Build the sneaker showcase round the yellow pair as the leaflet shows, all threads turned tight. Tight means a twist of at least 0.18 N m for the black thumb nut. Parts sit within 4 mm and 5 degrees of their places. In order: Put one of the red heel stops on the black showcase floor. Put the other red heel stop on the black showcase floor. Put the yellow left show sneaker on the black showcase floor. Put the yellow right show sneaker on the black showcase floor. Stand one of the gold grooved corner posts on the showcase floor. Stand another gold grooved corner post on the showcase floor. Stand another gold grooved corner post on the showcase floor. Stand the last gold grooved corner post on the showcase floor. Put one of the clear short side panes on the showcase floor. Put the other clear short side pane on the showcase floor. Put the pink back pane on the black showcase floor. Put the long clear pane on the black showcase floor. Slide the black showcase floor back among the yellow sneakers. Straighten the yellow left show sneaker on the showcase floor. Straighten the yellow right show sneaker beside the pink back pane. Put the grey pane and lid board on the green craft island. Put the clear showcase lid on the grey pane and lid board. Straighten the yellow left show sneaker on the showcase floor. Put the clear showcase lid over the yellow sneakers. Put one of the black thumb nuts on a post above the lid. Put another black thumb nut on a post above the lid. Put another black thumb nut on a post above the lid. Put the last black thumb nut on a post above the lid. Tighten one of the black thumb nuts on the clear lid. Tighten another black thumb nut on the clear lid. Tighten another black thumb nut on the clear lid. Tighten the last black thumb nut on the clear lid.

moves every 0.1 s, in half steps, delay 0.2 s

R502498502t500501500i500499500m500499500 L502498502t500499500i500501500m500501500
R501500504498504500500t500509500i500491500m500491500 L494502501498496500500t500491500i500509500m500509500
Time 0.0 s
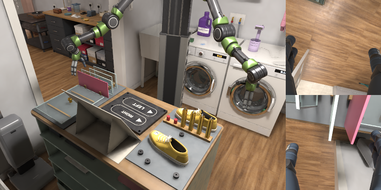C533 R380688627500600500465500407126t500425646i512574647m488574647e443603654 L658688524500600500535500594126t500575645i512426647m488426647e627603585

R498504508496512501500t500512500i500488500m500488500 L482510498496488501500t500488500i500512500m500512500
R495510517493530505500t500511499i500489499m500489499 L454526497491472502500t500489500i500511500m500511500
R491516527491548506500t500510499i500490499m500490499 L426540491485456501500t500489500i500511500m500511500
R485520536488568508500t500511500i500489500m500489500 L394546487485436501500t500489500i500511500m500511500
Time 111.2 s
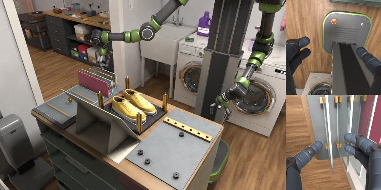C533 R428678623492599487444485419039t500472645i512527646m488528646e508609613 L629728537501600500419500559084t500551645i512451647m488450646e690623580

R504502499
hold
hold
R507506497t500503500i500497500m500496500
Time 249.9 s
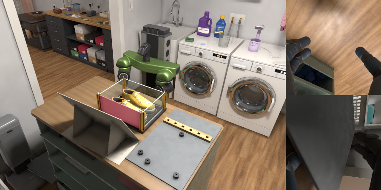C533 R338918668453522414490402481076t500453646i512547647m488545647e429833713 L614859591500600500600500498082t500550646i512452647m488451647e544837651

R502490502495500503500t500499500i500495500m500495500
R501488504493500503500i500495500m500495500
R501486504i500495500m500495500
R501486504495500503500t500500499i500495500m500495500
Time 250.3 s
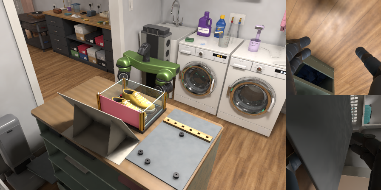C533 R339916669453518414491402484067t500456646i512541647m488539647e430833713 L614859591500600500600500498082t500550646i512452647m488451647e544837651

R502486502495500503500t500501500i500495500m500495500
R502486502495500503500t500501500i500495500m500495500
R502486502495500503500i500495500m500495500
R502486502495500503500t500501501i500495500m500495500
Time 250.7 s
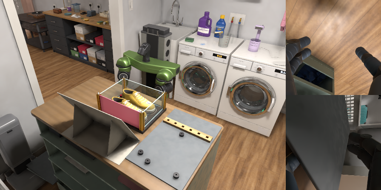C533 R339915669453515413493401487066t500452645i512536647m488534647e430834714 L614859591500600500600500498082t500550646i512452647m488451647e544837651

R500486502495500503500i500494500m500495500
R500486502495500503500t500501500i500494500m500495500
R500486502495500503500t500500499i500494500m500495500
R502486502496500501500t500500499i500494500m500495500
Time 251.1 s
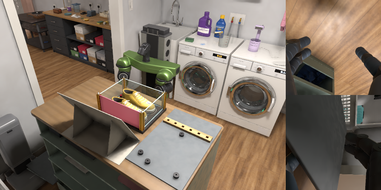C533 R339913669453511413495401490062t500450645i512530647m488528647e431834714 L614859591500600500600500498082t500550646i512452647m488451647e544837651

R502488502496500501500t500501501i500494500m500495500
R502490502496500501500t500502501i500494500m500495500
R500490502495500503500i500494500m500495500
R500490500t500501501i500494500m500495500
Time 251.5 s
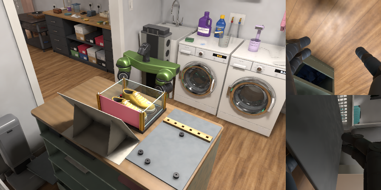C533 R339910670452508412496400493059t500447645i512523647m488522647e432834714 L614859591500600500600500498082t500550646i512452647m488451647e544837651

R500490500497500504500i500494500m500495500
R500492500496500501500i500494500m500495500
R500492500496500501500t500501500i500494500m500495500
R500492500t500501500i500494500m500495500
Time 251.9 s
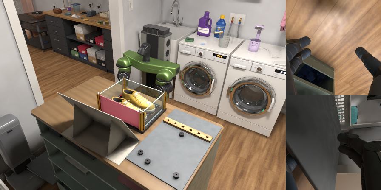C533 R340909670452504412498400496054t500444645i512515647m488516647e432834715 L614859591500600500600500498082t500550646i512452647m488451647e544837651

R500490500498500502500t500501500i500494499m500494500
Ri500494500m500494500
R500494500i500496500m500494500
Rt500510501i500496498m500496498
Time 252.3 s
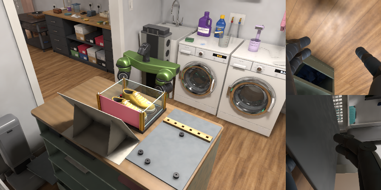C533 R340908670452502412499400498050t500442645i512508647m488510647e432834715 L614859591500600500600500498082t500550646i512452647m488451647e544837651

Rt500521501i500490494m500490494
Rt500532498i500484490m500485490
Rt500530497i500485491m500485491
Rt500528494i500486494m500486494
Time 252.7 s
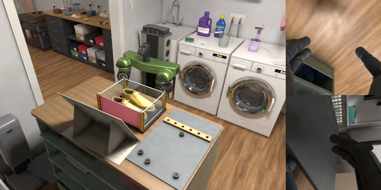C533 R340908670452502412499400499037t500448645i512501645m488502645e432834715 L614859591500600500600500498082t500550646i512452647m488451647e544837651

Rt500522493i500490497m500489497
Rt500520494i500494499m500490497
Rt500521494m500490496
Ri500495497m500489494
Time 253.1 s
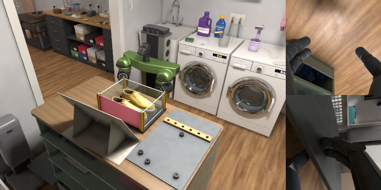C533 R340908670452502412499400498003t500469644i512487638m488490639e433834715 L614859591500600500600500498082t500550646i512452647m488451647e544837651

Ri500494496
Rm500489493
hold
R500494500
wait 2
Rm500488492
hold
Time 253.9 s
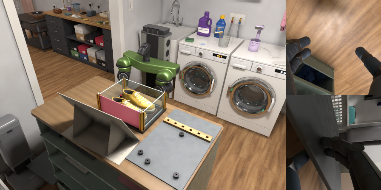C533 R340907670452502412499400498003t500468644i512486639m488490641e433834715 L614859591500600500600500498082t500550646i512452647m488451647e544837651

hold
Rt500513502i500517509m500519509
Ri500518510
Ri500519509m500519508
Rt500508500i500520507m500519506
Rt500509500i500511504m500508503
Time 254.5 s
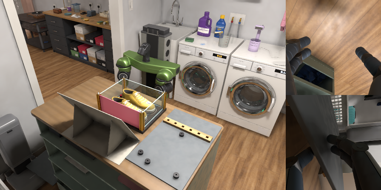C533 R340907670452502412499400498011t500475647i512500647m488504648e433834715 L614859591500600500600500498082t500550646i512452647m488451647e544837651

Rt500510500i500503501m500501500
Rt500510500m500496499
Rt500510499i500497499
Rt500510500
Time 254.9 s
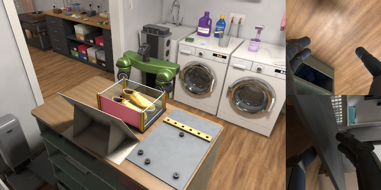C533 R340907670452502412499400498018t500479648i512512651m488514651e433834715 L614859591500600500600500498082t500550646i512452647m488451647e544837651

Rt500510499
Rt500510499
hold
hold
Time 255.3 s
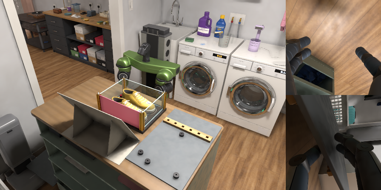C533 R340907670452502412499400498010t500484650i512510651m488512651e433834715 L614859591500600500600500498082t500550646i512452647m488451647e544837651

R500494500t500512495i500489495m500488495
Rt500521491i500482492m500482492
R500494498t500529485i500478489m500476488
R500494500t500537478i500476487m500470484
Rt500537477i500476486m500470484
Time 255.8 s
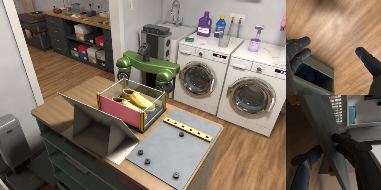C533 R340907670452502412499400498003t500487649i512505648m488510650e433834715 L614859591500600500600500498082t500550646i512452647m488451647e544837651

hold
R500496500i500475486
R502494502
R504490509500500500500
R511486518
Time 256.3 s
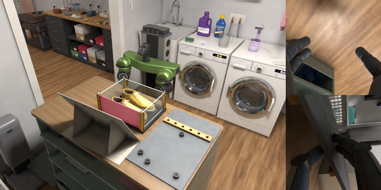C533 R340907670452502412499400498002t500488648i512504648m488509649e433834715 L614859591500600500600500498082t500550646i512452647m488451647e544837651

R516480530502500498500
R520476541
R524470545502500498500
R524470545
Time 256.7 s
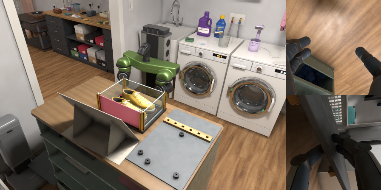C533 R342905673452503412499400497002t500488648i512504648m488509649e437835715 L614859591500600500600500498082t500550646i512452647m488451647e544837651

R524470545502500498500
R524470545
R526470546502500498500
R526470546
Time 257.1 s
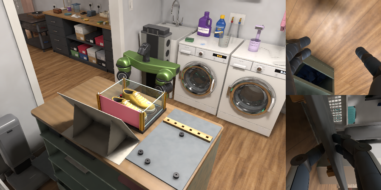C533 R346900682452505412498400495002t500488648i512505648m488508649e444837715 L614859591500600500600500498082t500550646i512452647m488451647e544837651

R526472546502500498500
R524472545
R524472545502500498500t500536478i500473484m500473485
R524472545
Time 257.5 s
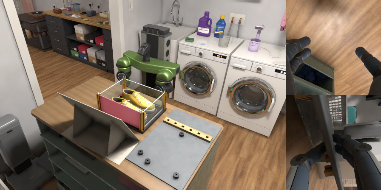C533 R350896690453508412496400493001t500488648i512505648m488507649e450837715 L614859591500600500600500498082t500550646i512452647m488451647e544837651

R524470545502500500500
R524472544502500500500
R521476539
R516480532502500498500i500475485m500469483
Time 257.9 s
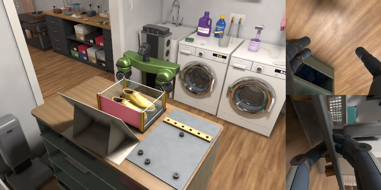C533 R355891698453509412495400492002t500488648i512504648m488508649e454837714 L614859591500600500600500498082t500550646i512452647m488451647e544837651

R511486518
Rt500535479i500470482m500473485
hold
hold
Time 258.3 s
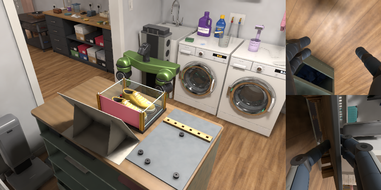C533 R357888703453511412494401490001t500489648i512507649m488507649e456837714 L614859591500600500600500498082t500550646i512452647m488451647e544837651

R500484500502502498500
R498470500509502498500
R497452495513502495500
R495438493518500491500
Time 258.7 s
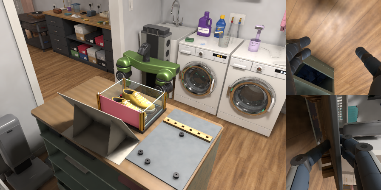C533 R357887703453513413493401489001t500489648i512507649m488507649e456837713 L614859591500600500600500498082t500550646i512452647m488451647e544837651

R496430491518500491500
R496426491516500491500
R496428491514500493500
R494428491513500495500
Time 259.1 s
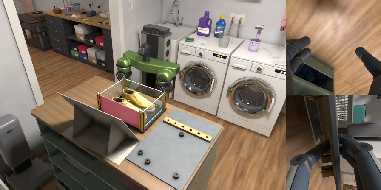C533 R357878701453525415488403479001t500489648i512507649m488507649e459837712 L614859591500600500600500498082t500550646i512452647m488451647e544837651

R494428489511500496500
R494428489511500496500t500534480i500469482
R494428489509498496500
R494428491509498496500
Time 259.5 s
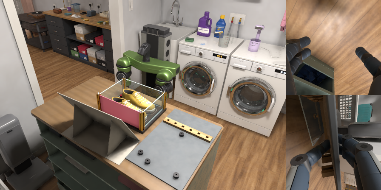C533 R355866699455533417483406471001t500489648i512507649m488507649e459837712 L614859591500600500600500498082t500550646i512452647m488451647e544837651

R494428491509500498500
R494430491509500498500
R496440491
R497452493504498499500
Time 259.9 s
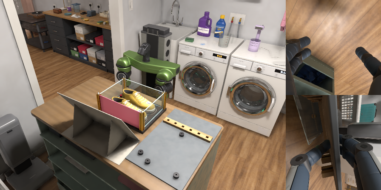C533 R354855697456539419481408466001t500489648i512507649m488507649e456837713 L614859591500600500600500498082t500550646i512452647m488451647e544837651

R498470498i500468481m500474486
hold
hold
hold
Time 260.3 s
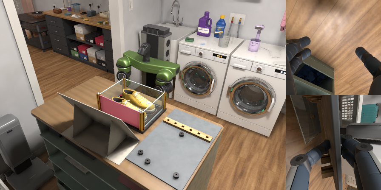C533 R354847696457543421479410462001t500489648i512507649m488507649e452837714 L614859591500600500600500498082t500550646i512452647m488451647e544837651

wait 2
L500496500
Re504494499 L500494500e500494500
L502490500e500490500
Re509486498 L502488500e500484502
Ri500467480e509484498 L502484500e500482502
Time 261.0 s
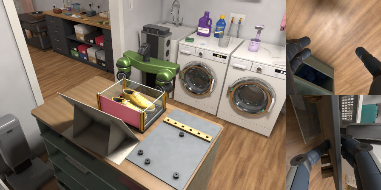C533 R354846696457543421479410462001t500489648i512507649m488507649e452837714 L614859590500600500600500498082t500550646i512452647m488451647e544837651

Re509480498 L500482500e500480502
R502498500e511478498 L500478500e500478500
Re511476498 L500476500e500476500
Re511472498 L500472500e500472500
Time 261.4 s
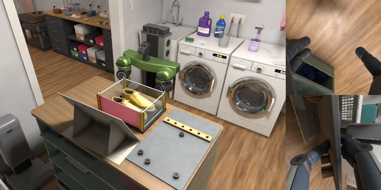C533 R353846696457543421479410462001t500489648i512507649m488507649e453834714 L614856590500600500600500498082t500550646i512452647m488451647e544834651

Re511468498 L500470500e500468500
Re511466498 L502466502e500466502
Re511464498 L502464502e500464502
Re511462498 L502462500e500462500
